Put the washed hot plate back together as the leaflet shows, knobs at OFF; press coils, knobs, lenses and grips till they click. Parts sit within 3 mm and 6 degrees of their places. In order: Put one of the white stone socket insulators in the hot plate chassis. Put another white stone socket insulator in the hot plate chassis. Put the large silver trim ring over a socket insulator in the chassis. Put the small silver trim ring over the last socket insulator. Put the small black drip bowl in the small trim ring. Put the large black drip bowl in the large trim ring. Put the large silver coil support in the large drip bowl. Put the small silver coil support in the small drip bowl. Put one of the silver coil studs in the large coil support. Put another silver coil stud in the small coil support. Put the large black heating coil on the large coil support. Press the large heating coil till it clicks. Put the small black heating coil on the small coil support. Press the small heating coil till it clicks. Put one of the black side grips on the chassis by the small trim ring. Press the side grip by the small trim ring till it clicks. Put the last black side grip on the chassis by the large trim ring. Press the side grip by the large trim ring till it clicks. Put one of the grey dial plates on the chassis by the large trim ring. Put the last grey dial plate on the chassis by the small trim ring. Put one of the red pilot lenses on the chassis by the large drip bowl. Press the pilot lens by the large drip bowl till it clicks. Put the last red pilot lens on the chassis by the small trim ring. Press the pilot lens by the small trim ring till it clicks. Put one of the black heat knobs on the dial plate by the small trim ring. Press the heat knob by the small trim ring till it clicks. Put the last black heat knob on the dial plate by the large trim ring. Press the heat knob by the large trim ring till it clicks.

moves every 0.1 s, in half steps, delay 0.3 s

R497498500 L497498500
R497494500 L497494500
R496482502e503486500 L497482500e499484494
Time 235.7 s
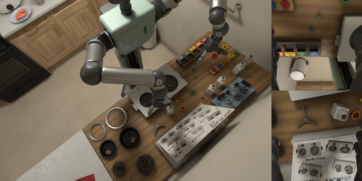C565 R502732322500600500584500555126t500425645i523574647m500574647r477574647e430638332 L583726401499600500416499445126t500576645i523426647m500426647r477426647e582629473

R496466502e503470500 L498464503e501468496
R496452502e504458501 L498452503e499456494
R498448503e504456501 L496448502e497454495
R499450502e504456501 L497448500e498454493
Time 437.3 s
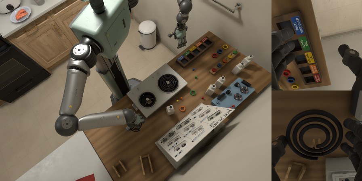C565 R463771308503600500578498563097t500441645i523550647m500556647r477550647e402663282 L545754458500600500466500594073t500546645i523455647m500455647r477455647e532657525

R546492613e626512528
R548492614e630514539
R546496607e621516547
R531514580
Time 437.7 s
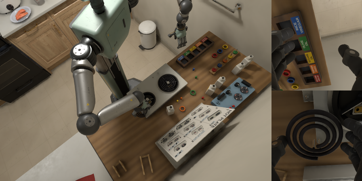C565 R473770333502600499578499563097t500441645i523550647m500556647r477550647e428664285 L545754458500600500466500594073t500546645i523455647m500455647r477455647e532657525

R519528553
R505522522
hold
R497498498
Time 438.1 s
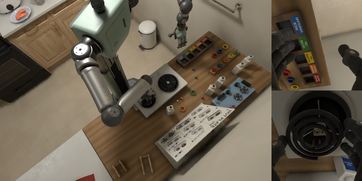C565 R481773351502600499578499563097t500441645i523550647m500556647r477550647e448669293 L545755458499600500466500594073t500546645i523455647m500455647r477455647e532657525

hold
hold
hold
R497498498
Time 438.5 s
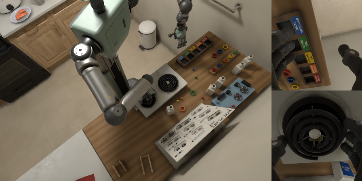C565 R481774352502600500578498563097t500441645i523550647m500556647r477550647e449670294 L545754458500600500466500594073t500546645i523455647m500455647r477455647e532657525

R495498496
hold
hold
hold
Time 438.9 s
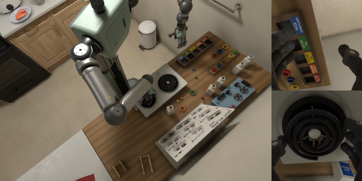C565 R481774352502600500578498563097t500441645i523550647m500556647r477550647e448670294 L545755458500600500466500594073t500546645i523455647m500455647r477455647e532657525

R498502499
R498506499
R496508499
R496508499
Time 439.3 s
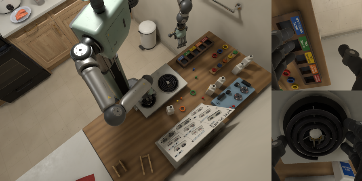C565 R481774352502600500578498563097t500441645i523550647m500556647r477550647e448670294 L545754458500600500466500594073t500546645i523455647m500455647r477455647e532657525

R498510499
R498512499
hold
R497500500
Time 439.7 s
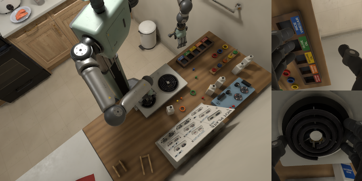C565 R481776351502600500578498563097t500441645i523550647m500556647r477550647e448671294 L545754458500600500466500594073t500546645i523455647m500455647r477455647e532657525

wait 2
R497500500t500513501i500492500m500495500r500493500
Rt500499500i500500501m500500501r500500501
Ri500501500m500501500r500501500
hold
Rt500500501i500501500m500501500r500501500
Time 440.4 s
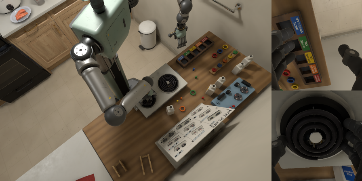C565 R481778352503600500578498563098t500441645i523551647m500557647r477550647e448673294 L545754458500600500466500594073t500546645i523455647m500455647r477455647e532657525

Rt500499500i500501500m500501500r500501500
Rt500496500i500506500m500505500r500505500
Rt500493500i500513500m500509500r500511500
Rt500491499i500513499m500510499r500512499
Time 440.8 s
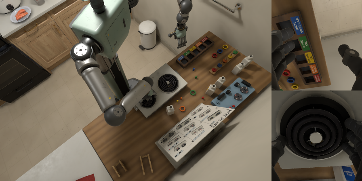C565 R481778351502600500578498563102t500439645i523553647m500558647r477552647e448673294 L545755458500600500466500594073t500546645i523455647m500455647r477455647e532657525

Ri500508499r500509499
Rt500499500i500502500m500502500
Rt500501500m500499500r500502500
Rt500502500m500498500
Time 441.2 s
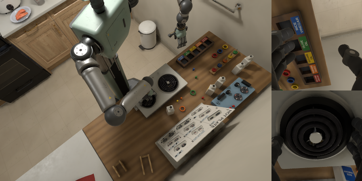C565 R481778352502600500578498563118t500432645i523565647m500568647r477562647e448673294 L545755458500600500466500594073t500546645i523455647m500455647r477455647e532657525

Rm500497500
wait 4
R497488500
R497472500
R498470499
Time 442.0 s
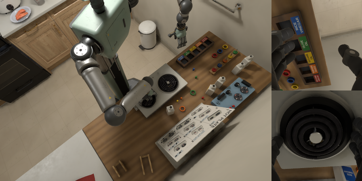C565 R481778352502600500578498563115t500433644i523565647m500565647r477566647e448673294 L545754458500600500466500594073t500546645i523455647m500455647r477455647e532657525

hold
R497496500
R497498500
hold
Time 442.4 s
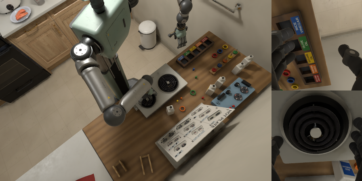C565 R481774351503600500578498563115t500433644i523565647m500565647r477566647e447670293 L545754458500600500466500594073t500546645i523455647m500455647r477455647e532657525

Rt500509502i500490502m500491502r500490502
Rt500516504i500487503m500487503r500487503
Rt500516503i500487502m500487502r500487502
Rt500512501i500487501m500488501r500487501
Rt500508500m500491500r500490500
Rt500507500i500492500m500492500r500492500
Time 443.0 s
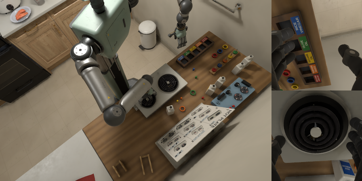C565 R481773351502600500578498563097t500442647i523556649m500556649r477556649e448670293 L545754458500600500466500594073t500546645i523455647m500455647r477455647e532657525

Rt500507499i500494499m500494499r500493499
Rt500507499i500495499m500495499
Rt500507498i500496499m500495499r500495499
Rt500508498i500496499m500495499r500496499
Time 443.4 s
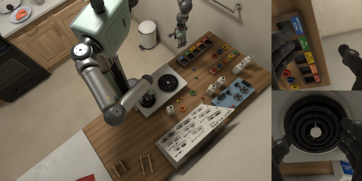C565 R481773351502600500578498563078t500451648i523545649m500546649r477545649e448670293 L545754458500600500466500594073t500546645i523455647m500455647r477455647e532657525

Ri500496499m500496499r500496499
Rt500503499i500496499m500496499r500497499
Rm500498499
R497504500502500501500
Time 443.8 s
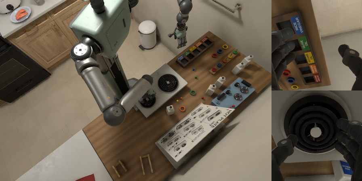C565 R481773351502600500578498563061t500460646i523539648m500539648r477538648e448670293 L545754458500600500466500594073t500546645i523455647m500455647r477455647e532657525

R497514500502500504500
R497520500
R497520500499500502500
R496526499t500501500i500501500
